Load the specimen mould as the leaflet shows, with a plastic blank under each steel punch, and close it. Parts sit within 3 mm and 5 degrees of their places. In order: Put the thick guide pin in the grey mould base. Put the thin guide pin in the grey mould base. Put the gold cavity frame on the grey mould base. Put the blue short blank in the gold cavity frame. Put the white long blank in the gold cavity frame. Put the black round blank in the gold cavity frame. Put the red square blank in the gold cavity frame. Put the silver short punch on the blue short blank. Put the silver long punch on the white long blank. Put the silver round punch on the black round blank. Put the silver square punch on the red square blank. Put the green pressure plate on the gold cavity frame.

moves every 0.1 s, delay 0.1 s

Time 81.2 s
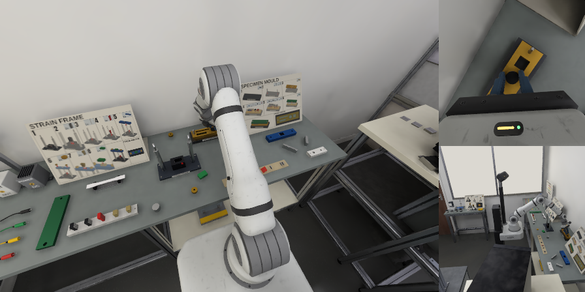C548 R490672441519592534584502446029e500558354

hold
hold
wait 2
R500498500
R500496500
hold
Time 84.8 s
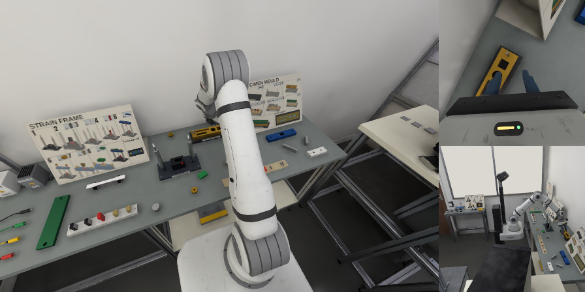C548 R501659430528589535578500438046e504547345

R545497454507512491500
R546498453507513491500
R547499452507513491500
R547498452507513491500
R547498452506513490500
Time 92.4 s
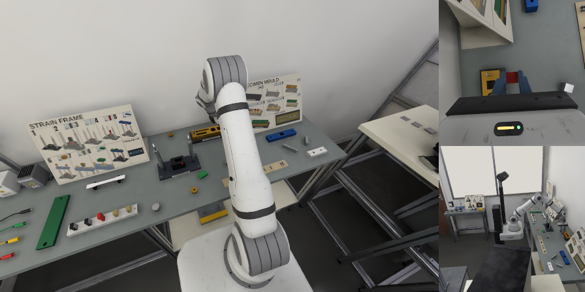C548 R508659430544588516533500405025e503551349

R478511529498500506500
R486516520499500504500
R494518511500500503500
R499518505
R502515501
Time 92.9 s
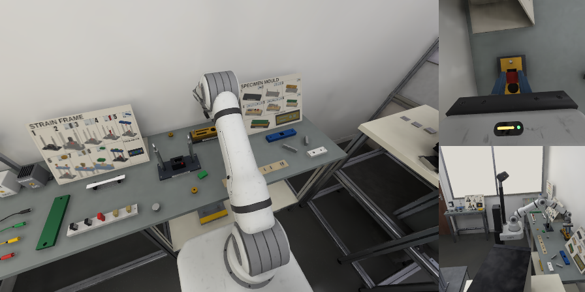C548 R499666442536592513533500406025e500564358

R502510500
R501505500
R501502500
hold
hold
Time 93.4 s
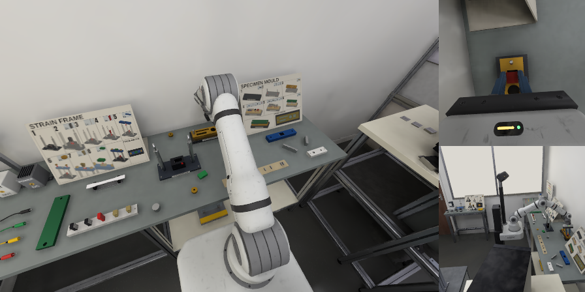C548 R499670442536592513533501405025e500567359

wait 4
R501503500500500499500
R502506500500500498500
R501506500
R500503500
R500502500
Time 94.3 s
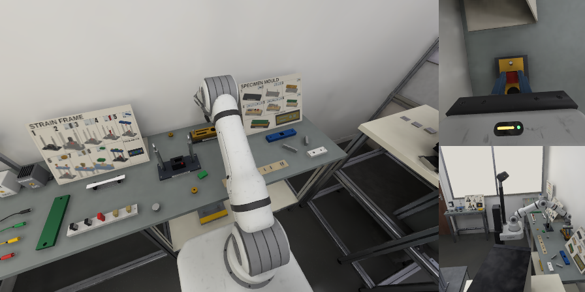C548 R500672442538592513533500405025e500568360

hold
R501501500
hold
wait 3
R500500500500500500511
hold
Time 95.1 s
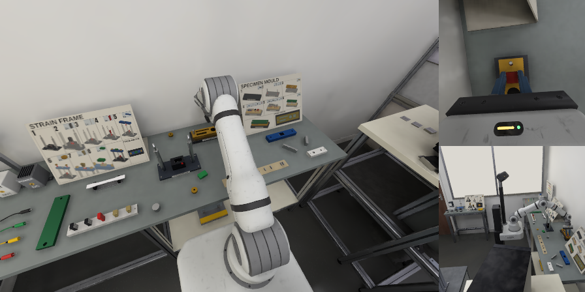C548 R500673443537592513533500405025e500569360

hold
hold
R500498499
R500495499
R500489499500501500500
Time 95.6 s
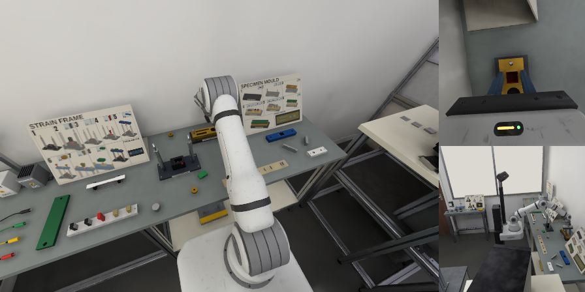C548 R500673443537592513533500405036e500568360

R501482499501502500500
R505478497503506502500
R511476493506513503500
R518479490509521505500
R524484487512529507500
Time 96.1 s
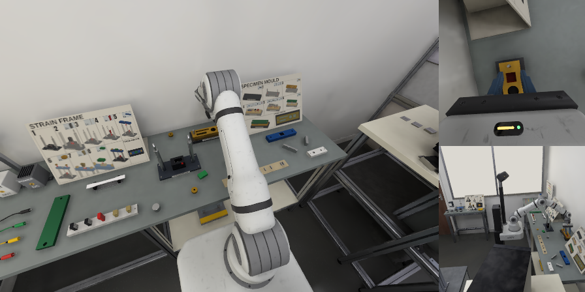C548 R502664441537592513523505403036e502562357

R530491484515536509500
R535495482518540509500
R537498481519543509500
R538499482519544509500
R538500482518544509500
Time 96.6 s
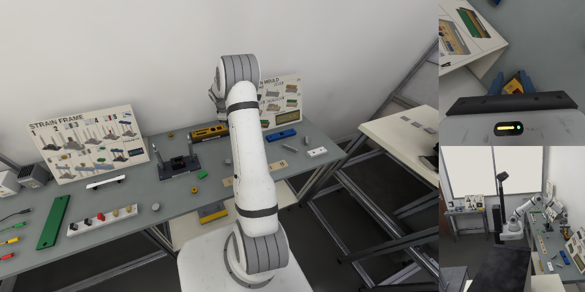C548 R518659433532593518459530414036e512549349

R538500482518544510500
R538499482517545511500
R539499482517545511500
R539500483517544512500
R538500483517544512500
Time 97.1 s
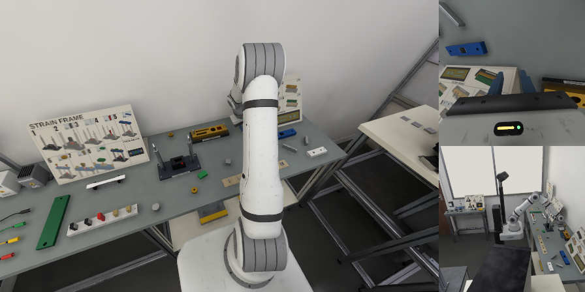C548 R538659424530593523408534482036e523542343

R538499484516544513500
R538500486516544513500
R539500489516544514500
R539500493515544514500
R540499498515544515500
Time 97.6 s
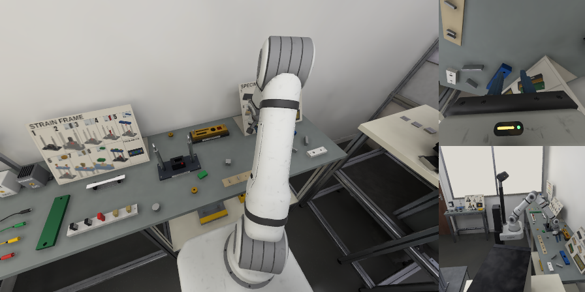C548 R558659417527592528420505560036e534538338

R541500503515544516500
R542500505514544516500
R542500506513543516500
R541499506513543516500
R541500506513543517500
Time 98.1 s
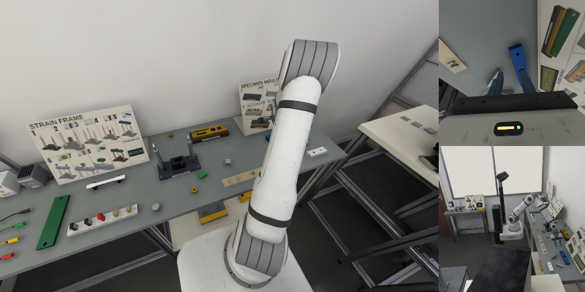C548 R580659418523592531490470595036e545540337

R541500506513543518500
R541500506512543519500
R541499506511543519500
R541499506511543519500
R540500506511542519500
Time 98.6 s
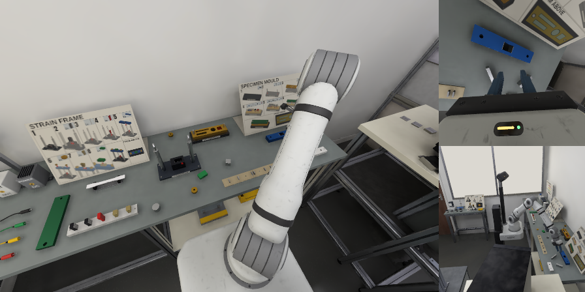C548 R601659422517592535569463562036e558545339

R540501506511541520500
R537503507511538519500
R533506507510534517500
R525510506508527513500
R518511504506519509500
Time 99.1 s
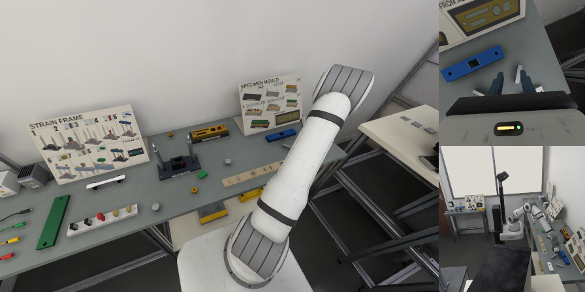C548 R621660426512590542599489495036e570553340

R511511503504511506500
R505510501502505503500
R502507500
hold
hold
